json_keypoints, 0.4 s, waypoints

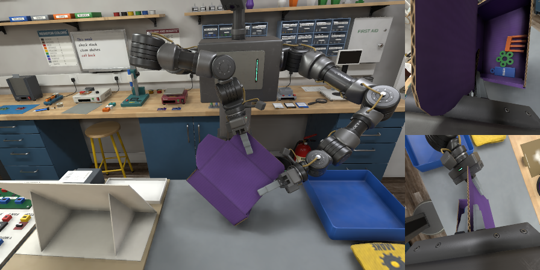R 497 15 258, 28 33 -90, 96 -15 24, 6. L 564 55 134, 30 -89 -34, -74 2 -68, 6. Base. Camera 1164 -74 673, -88 -9 -47, -7 100 -5
{"right": {"points": [463.7, -24.3, 366.4, 484.9, 17.1, 255.0, 509.7, 13.2, 261.3]}, "left": {"points": [528.7, 161.5, 175.5, 554.8, 54.8, 125.5, 573.8, 54.4, 142.9]}, "base": [0.0, 0.0, 0.000]}

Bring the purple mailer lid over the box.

{"right": {"points": [466.2, -23.5, 363.3, 485.6, 19.8, 252.5, 507.9, 16.6, 257.5]}, "left": {"points": [529.3, 158.8, 179.9, 558.2, 53.2, 129.7, 572.7, 52.5, 143.5]}, "base": [-0.4, 0.0, 0.000]}
